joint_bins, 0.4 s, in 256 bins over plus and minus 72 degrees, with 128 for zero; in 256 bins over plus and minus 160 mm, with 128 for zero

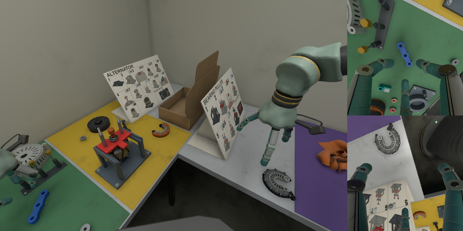R joints -24 134 16 119 -78 70 107, 392 -344 1028, 0 0 -100, 0 100 0, 142, tips 0 -82 147, 71 41 147, -71 41 147. L joints 114 75 -116 116 -117 103 -72, 393 410 947, 0 0 -100, 18 -98 0, 53, tips 0 34 146, 30 -17 147, -30 -17 146. Torso joints 343. Base. Camera 110 -12 1390, 78 -12 -62, -15 -99 0

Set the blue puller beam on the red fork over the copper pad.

128 128 128 128 128 128 128 255 128 128 128 128 128 128 128 128 128 121 129 127 128 126 120 124 94 128 128 128 128 128 128 128 128 128 128 128 128 128
